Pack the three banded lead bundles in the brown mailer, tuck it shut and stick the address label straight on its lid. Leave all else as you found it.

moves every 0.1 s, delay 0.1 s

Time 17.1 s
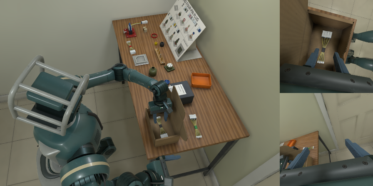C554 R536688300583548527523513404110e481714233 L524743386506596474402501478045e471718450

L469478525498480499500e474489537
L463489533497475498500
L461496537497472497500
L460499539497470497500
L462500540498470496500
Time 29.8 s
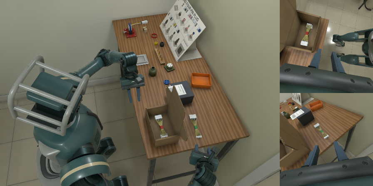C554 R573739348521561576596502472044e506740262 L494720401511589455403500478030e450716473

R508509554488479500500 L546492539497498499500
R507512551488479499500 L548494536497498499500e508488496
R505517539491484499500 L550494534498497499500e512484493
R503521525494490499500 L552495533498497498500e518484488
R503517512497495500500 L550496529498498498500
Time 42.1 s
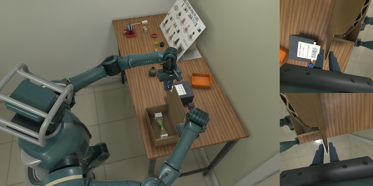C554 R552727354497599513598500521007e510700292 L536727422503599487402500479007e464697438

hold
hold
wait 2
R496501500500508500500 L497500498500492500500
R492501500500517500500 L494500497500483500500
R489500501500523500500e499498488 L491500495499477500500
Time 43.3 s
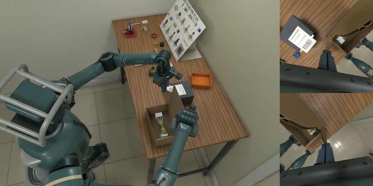C554 R544727355506599513593500462002e509698285 L530727418510599491432500427002e458699448

R489500508500529501500 L494500488499471500500
R490500509500528501500 L495500488499471500500
R490500510500528500500 L496499488499472500500
R491501510500529499500 L497499487500472499500
R491502510501528498500 L497501486499472497500
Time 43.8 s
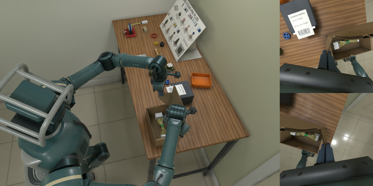C554 R539727359512599508559500419002e509697288 L527727412514599498480500402002e458699448

R490503510503527495500 L496503487499473494500
R487507508505523489500 L493506489500477488500
R486511505506517483500 L490510490502482482500
R486514501506510480500 L488513493503490479500
R487515499506504479500 L488515496504496478500
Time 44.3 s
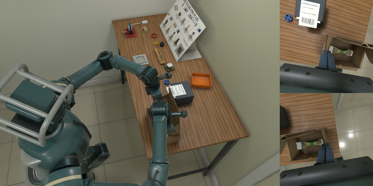C554 R532730363536593507521500402002e509698286 L523731406536593508522500402002e452703455

R488517497506500478500 L489516498505499478500
R490518497505498478500 L490517499506501478500
R492516497504498481500 L492516500506502481500
R493513498503498485500 L494513500505502485500
R496508498502498492500 L497508500503501492500
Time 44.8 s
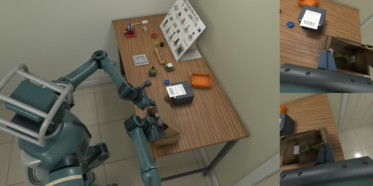C554 R527739362569570515522499402002e509702282 L517739405569571514520500402002e443711463

hold
R500501500500499500500
L502500501500499500500
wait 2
L501500501501499500538
hold
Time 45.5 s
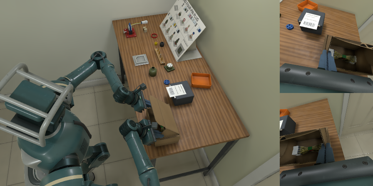C554 R527740362573566516522499402002e509703282 L516740405573567515520501402005e443712463

hold
R500500500 L501499500500500501500
hold
hold
L498499500
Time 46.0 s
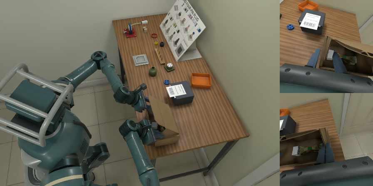C554 R526740362573566516523498403002e509703282 L517740405572567516520501402040e443712463

L489490499498500500500
L480480498495500499500
L483480502486500500500
L490485508476501501500
L494489512471501503500
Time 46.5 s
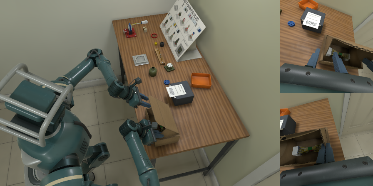C554 R526740362573567516523499403002e509703282 L510732406572569501520481404040e434711469

L496490512470501505500e461503517
L497491509470502508500e468502512
L498493506471503510500
L499495502472504513500
L499495499473504514500
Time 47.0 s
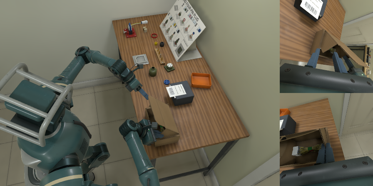C554 R526740362573567516523498403002e509703282 L508728410559570459525436427040e419714475

L500495497473504514500
L500494497473503515500
L501492497472502515500
L502490497472501514500
L503489498472500513500
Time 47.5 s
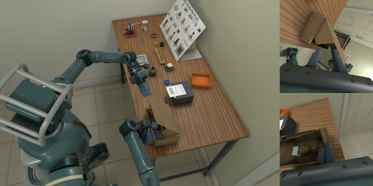C554 R526740362573567516523498403002e509703282 L509724409539552424543417465040e420720474

L503488498472500513500
L503487497472501514500
L504487495473502514500
L505487492474503515500
L506488488476504515500
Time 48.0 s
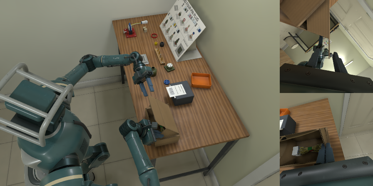C554 R526740362573567516523498403002e509703282 L511717407529520406563423503040e423727472

L507490481481504512500
L507493476488503508500
L504497483494502504500
hold
L500500500
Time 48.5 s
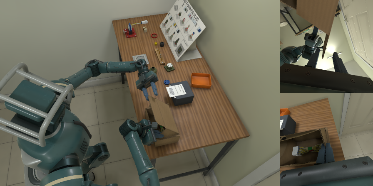C554 R526740362573567516523498403002e509703282 L513713398521500402576437517040e430733467

hold
L500501500500500500460
L497503499500500499500
L494504498501500498500
L496503498
